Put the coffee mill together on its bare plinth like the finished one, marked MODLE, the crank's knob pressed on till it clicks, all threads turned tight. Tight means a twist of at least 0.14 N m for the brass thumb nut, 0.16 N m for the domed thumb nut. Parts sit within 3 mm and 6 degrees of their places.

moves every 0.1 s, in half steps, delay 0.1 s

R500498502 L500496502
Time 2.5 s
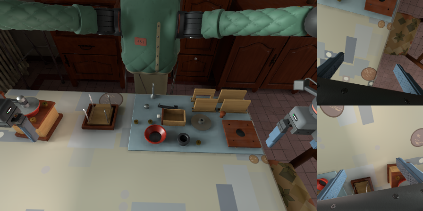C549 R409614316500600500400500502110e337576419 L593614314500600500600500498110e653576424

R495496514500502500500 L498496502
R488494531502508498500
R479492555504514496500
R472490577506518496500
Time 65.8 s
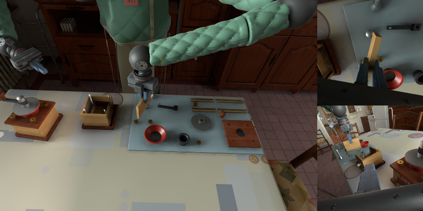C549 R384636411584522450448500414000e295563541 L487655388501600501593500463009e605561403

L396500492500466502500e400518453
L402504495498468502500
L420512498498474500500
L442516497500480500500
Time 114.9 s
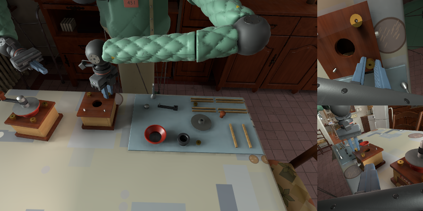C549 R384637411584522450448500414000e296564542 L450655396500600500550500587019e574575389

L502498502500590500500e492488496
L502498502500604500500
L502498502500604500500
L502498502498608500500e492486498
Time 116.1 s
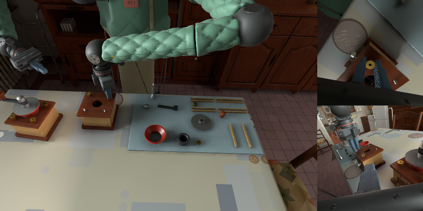C549 R384637411584522450448500414000e296564542 L451655396500600500536500407019e572567389

L500498504500608500500e492490498
L500498504500608500500
L500498504498608500500
L500498504500606500500
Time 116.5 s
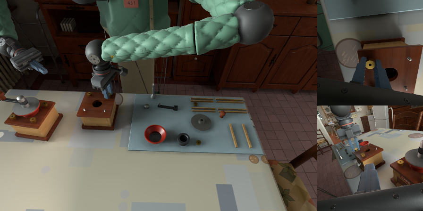C549 R384637411584522450448500414000e296564542 L450655396500600500457500410019e572566389

L502498502500608500500e488494499
L502498502500608500500
L502498502500606500500e492496498
L502498502500604500500
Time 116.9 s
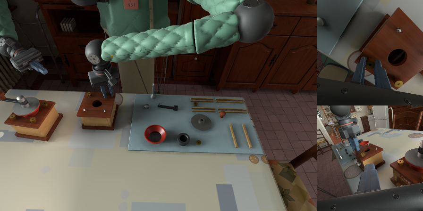C549 R384637411584522450448500414000e296565543 L450655396500600500405500469019e571564389

L500498502500608500500
L500498502500608500500e490496499
L500498502500606500500
L502498502500608500500e494500498
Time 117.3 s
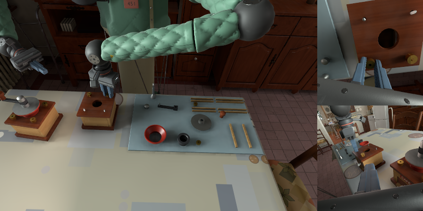C549 R384637411584522450448500414000e296564542 L450655396500600500412500547019e570563389

L502498502500608500500
L502498502500608500500e494496498
L502498504500598500500
L502498504500560500500
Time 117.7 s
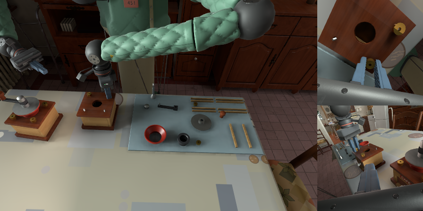C549 R384637411584522450448500414000e296564542 L450655396500600500473500596019e570562389

L502498502500522500500
hold
hold
L502498502500454500510e494504498
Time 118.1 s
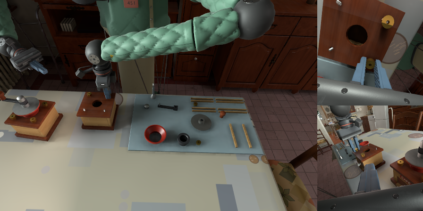C549 R384637411584522450448500414000e296564542 L450655396500600500491500600019e570562389

L502498502500408500509
L502498502500390500500e492506500
L500498502500392500500
L500494504500392500500
